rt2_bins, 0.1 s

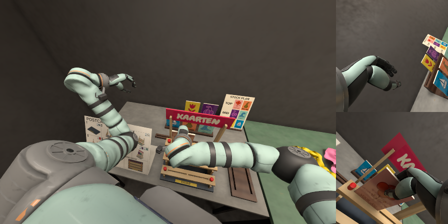R 367 123 287, 34 3 -94, 91 22 34, 3, tips 13 31 105, 21 46 106, 6 47 106. L 404 425 441, 49 -14 -86, -83 23 -51, 20, tips 12 -23 105, 20 -56 106, 5 -56 106. Base. Head 28 44. Camera 69 41 747, 63 34 -70, 47 -88 0

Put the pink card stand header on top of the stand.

0 132 129 127 126 136 128 255 128 128 128 128 128 128 128 128 128 128 128 128 128 128 128 192 128 128 128 128 128 128 128 128 128 128 128 128 128 128
